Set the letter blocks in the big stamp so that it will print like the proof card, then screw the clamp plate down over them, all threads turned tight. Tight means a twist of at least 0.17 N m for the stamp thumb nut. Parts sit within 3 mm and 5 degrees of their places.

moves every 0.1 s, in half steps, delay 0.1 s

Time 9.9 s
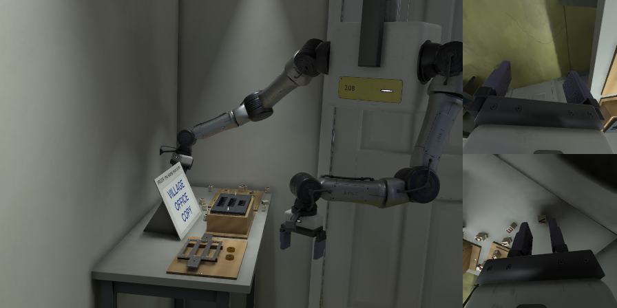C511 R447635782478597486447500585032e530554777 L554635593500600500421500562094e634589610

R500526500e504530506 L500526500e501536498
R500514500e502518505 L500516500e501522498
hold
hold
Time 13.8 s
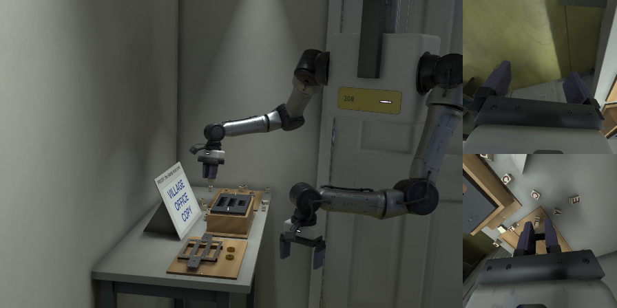C511 R484624755493598482415503552019e563563787 L554641593500600500421500562094e634596609

R559502377503458495500e489512490
R544500379503460495500e466514487
R533500384503464495500e453518482
R521500407502472496500e454518481
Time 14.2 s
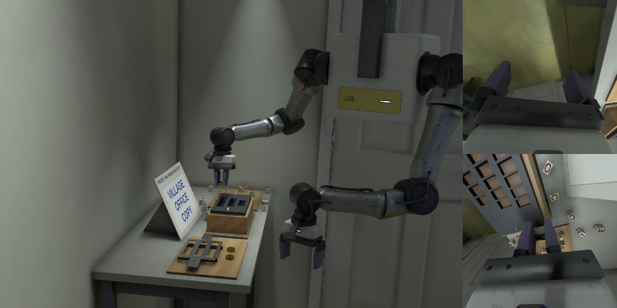C511 R496625730501599484404506526019e563566785 L554641593500600500421500562094e634596610

R511502436502480496500
R505508469
R502514487
R501514498
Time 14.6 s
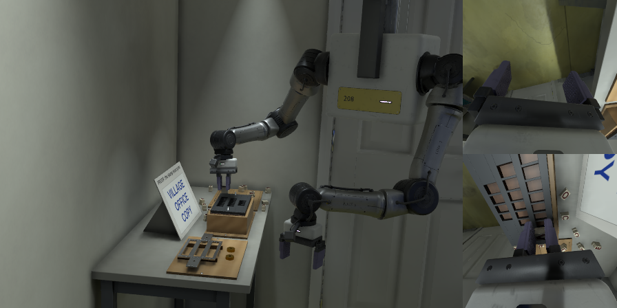C511 R498626719505599486401507515019e555569781 L554641593500600500421500562094e634596610

R500510500
hold
hold
hold
R500502500
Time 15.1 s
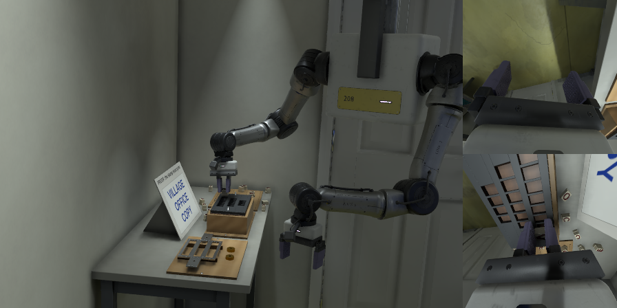C511 R498627719505599485401507515019e555570781 L554641593500600500421500562094e634596609

R500506500499498502500
R500510500
R500510500
R500508500
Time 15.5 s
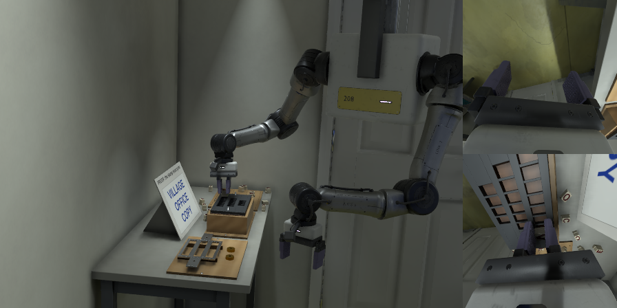C511 R498629719505599485401507514019e555570781 L554641593500600500421500562094e634596609

R500506500
R500504500
R496502498
R496502495
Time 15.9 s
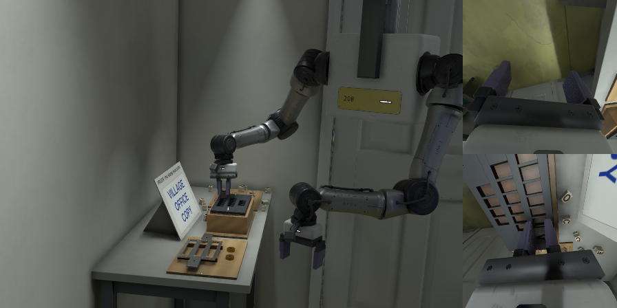C511 R498630719505599485401507514019e555570780 L554641593500600500421500562094e634596609

R496504498496500503500
R499506502493500505500
R501506503488500510500
R501506503487500511500
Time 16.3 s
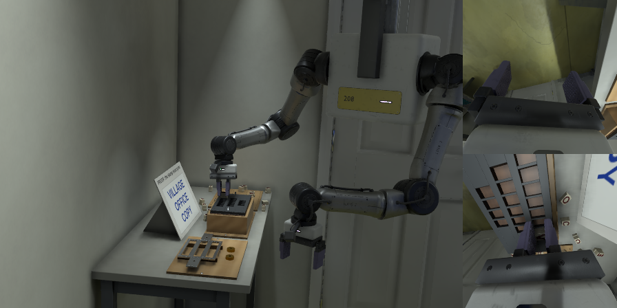C511 R498631719503598482401505514019e556571780 L554641593500600500421500562094e634596609

R501504503488500510500
R501504503492500507500
R501504503
R500504500499500502510
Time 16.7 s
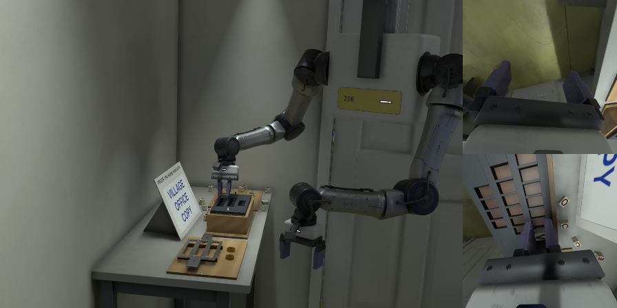C511 R498631719496597474401500513019e562571781 L554641593500600500421500562094e634596609

R500504500500500500507
hold
hold
R500500500
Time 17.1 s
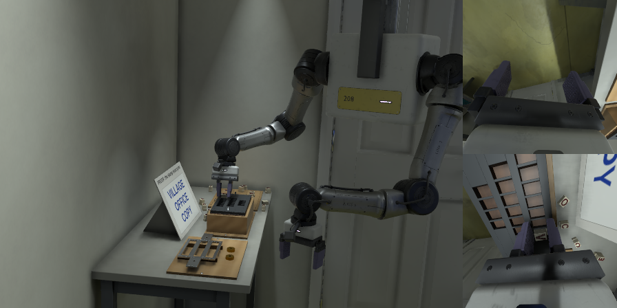C511 R498632719496597474401500513026e563571781 L554641593500600500421500562094e634596609

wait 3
R500490500
R500480500
R500468500
R499462502500500500506
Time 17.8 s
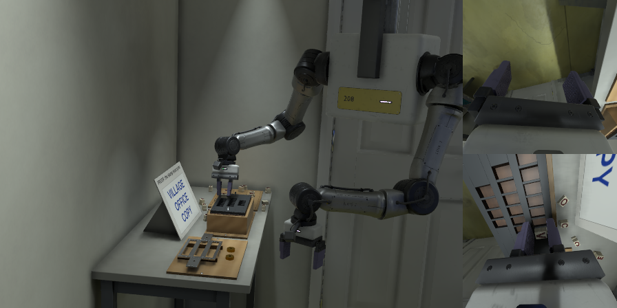C511 R498630719496597474401500513026e562570781 L554641593500600500421500562094e634596609

R496470516500506500500
R493486535500516500500e522494505
R489496564500532500500e541498503
R485500591500544500500
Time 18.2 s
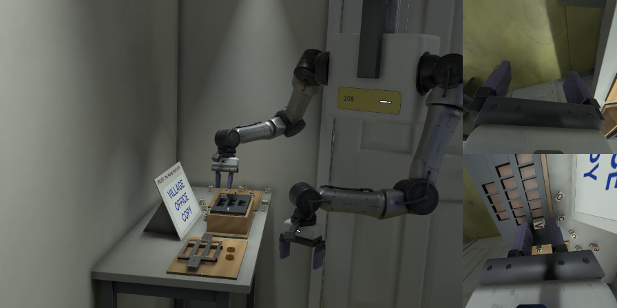C511 R497624722495597474402500518032e564568783 L554641593500600500421500562094e634596609

R482502614500552500500
R477500628500558500500
R477500632500562500500
R477500632500564500500
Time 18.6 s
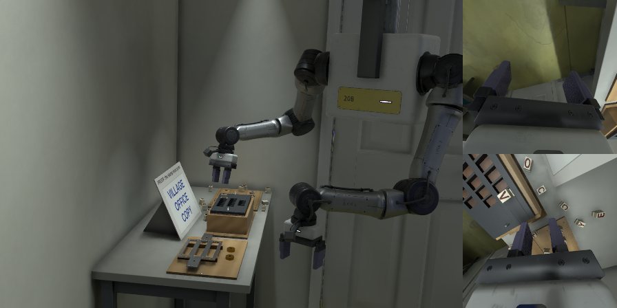C511 R493624744486596477414500552032e574567785 L554641593500600500421500562094e634596609

R479500633500564500500
R477500632502562501500
R477500632503562499500e496508495
R477502632503562499500
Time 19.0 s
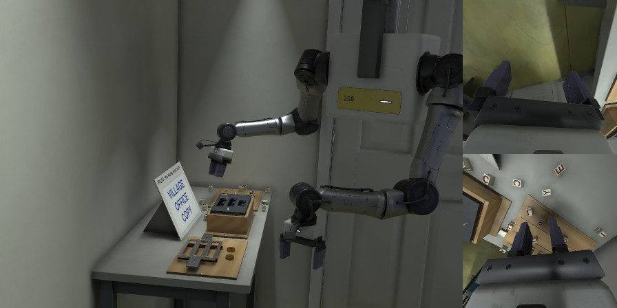C511 R488624772478596485446500584032e578566785 L554641593500600500421500562094e634596609

R479508633500562500500
R478514630502562501500
R480532622502558501500
R480550609502552501500
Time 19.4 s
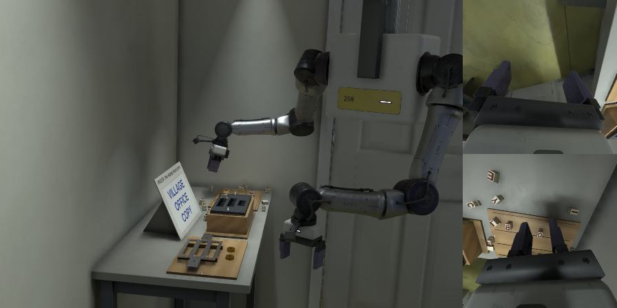C511 R483626799474597496487501599032e574568784 L554641593500600500421500562094e634596609

R485562582502538501500
R490564555503526499500
R495550527503514499500
R495532509
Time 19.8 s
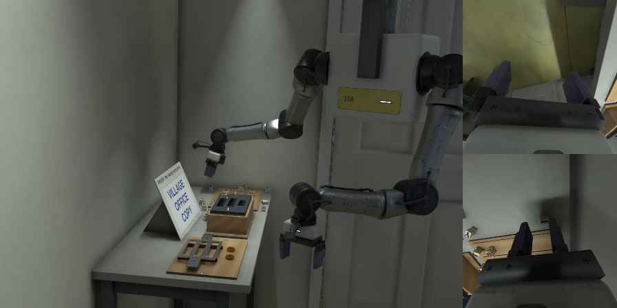C511 R480637818474597504516501599032e563570782 L554641593500600500421500562094e634596609

R497516501
hold
R498500499500500500500
hold
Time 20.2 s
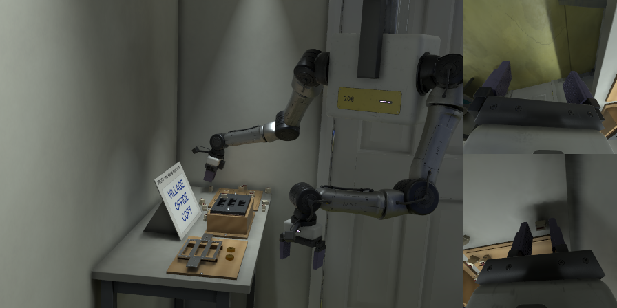C511 R480641819475597505519500598032e560572780 L554641593500600500421500562094e634596609

hold
R499508497500498500500
R499518497
R499526497500498500500
R498530499
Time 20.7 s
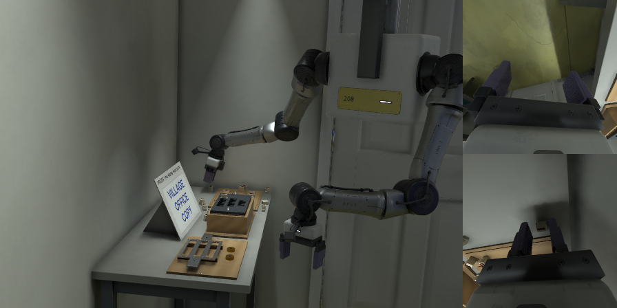C511 R479643819475597505518500598032e559572780 L554641593500600500421500562094e634596609

R498528499
R500522500
R500516500
R502510501
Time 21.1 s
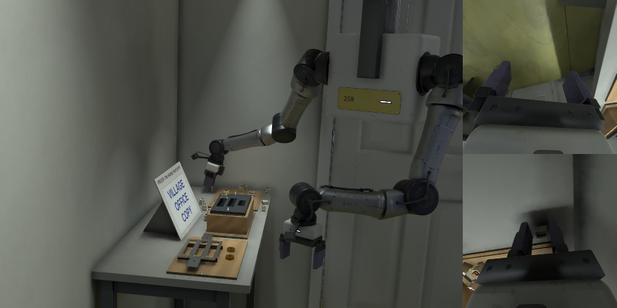C511 R479649818474597505518500598032e556574778 L554641593500600500421500562094e634596609

R500504500
hold
hold
R500500500500500500468
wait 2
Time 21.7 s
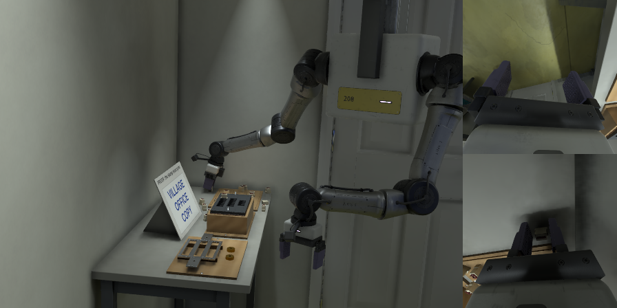C511 R479650818474597505518500598032e556574777 L554641593500600500421500562094e634596609

hold
hold
hold
hold
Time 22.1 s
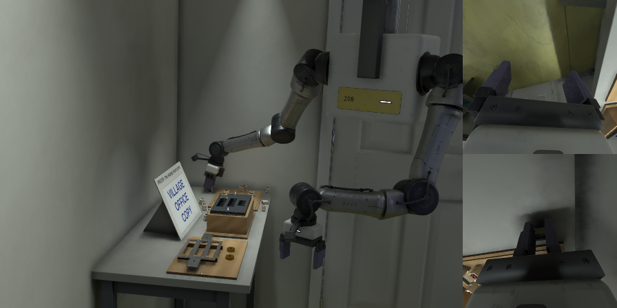C511 R479650818474597505518500598019e556574777 L554641593500600500421500562094e634596609

hold
R500492500
R500480500
R503460495500498500500
R504442484500492500500
